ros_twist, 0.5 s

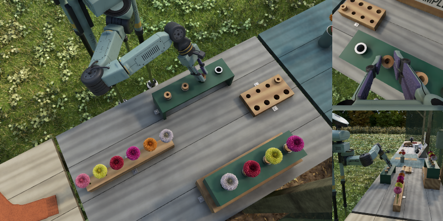R 658 124 149, 55 16 -82, 28 -96 0, 29. Base. Camera 1048 -328 1212, -31 19 -93, 63 78 -5

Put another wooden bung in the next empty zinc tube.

twist: {linear: {x: -0.001, y: 0.000, z: -0.007}, angular: {x: 0.00, y: 0.00, z: 0.00}}
gripper: {position: 0.042}
cmd_vel: {linear: {x: 0.000, y: 0.000}, angular: {z: 0.000}}
